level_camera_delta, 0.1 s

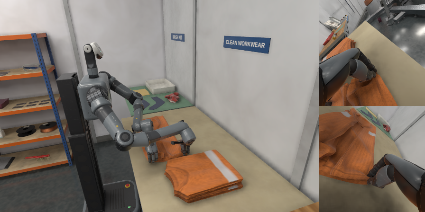R 114 770 1059, 1 100 5, 1 -5 100, 0, tips 15 35 125, 24 51 125, 6 53 126, -13 48 121. L -101 772 995, -1 100 3, -27 -3 96, 0, tips 15 -38 124, 24 -47 124, 6 -50 126, -13 -48 121. Base. Camera 791, -2 38 92, 100 6 0

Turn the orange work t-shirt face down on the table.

R500495502500500500499t508544476i498475487m500486493r500500500 L500495502t508461478i498523488m500514492r500500500 B500500500
